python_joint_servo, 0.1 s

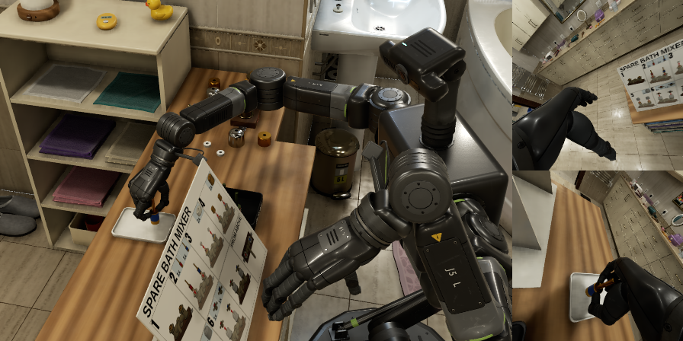R joints 91 40 -82 78 84 -55 -1, 640 -175 849, 0 0 -100, 78 62 0, 7, tips 18 31 106, 18 62 108, 7 43 68, -10 40 60, -21 40 54. L joints 130 66 -59 93 89 -115 27, 407 394 1214, 0 0 -100, -100 0 0, 96, tips 15 12 123, 21 -106 124, 4 -106 125, -13 -107 122, -28 -104 102. Torso joints 195. Base. Camera 579 870 1838, -14 -76 -64, -99 16 2
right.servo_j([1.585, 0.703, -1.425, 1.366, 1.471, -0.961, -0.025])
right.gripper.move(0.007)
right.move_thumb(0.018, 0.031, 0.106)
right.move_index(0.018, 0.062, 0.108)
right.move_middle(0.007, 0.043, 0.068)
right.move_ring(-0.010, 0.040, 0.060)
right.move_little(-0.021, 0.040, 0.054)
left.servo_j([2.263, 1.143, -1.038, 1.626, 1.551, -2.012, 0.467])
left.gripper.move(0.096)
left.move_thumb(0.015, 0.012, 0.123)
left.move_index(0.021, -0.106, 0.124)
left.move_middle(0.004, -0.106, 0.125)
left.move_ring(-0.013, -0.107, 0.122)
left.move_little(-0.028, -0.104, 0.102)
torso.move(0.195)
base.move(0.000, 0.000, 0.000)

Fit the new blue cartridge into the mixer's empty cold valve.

right.servo_j([1.616, 0.758, -1.402, 1.416, 1.486, -1.013, 0.002])
right.gripper.move(0.000)
right.move_thumb(0.018, 0.036, 0.104)
right.move_index(0.019, 0.056, 0.105)
right.move_middle(0.007, 0.043, 0.065)
right.move_ring(-0.010, 0.041, 0.057)
right.move_little(-0.021, 0.041, 0.052)
left.servo_j([2.263, 1.143, -1.038, 1.627, 1.552, -2.012, 0.469])
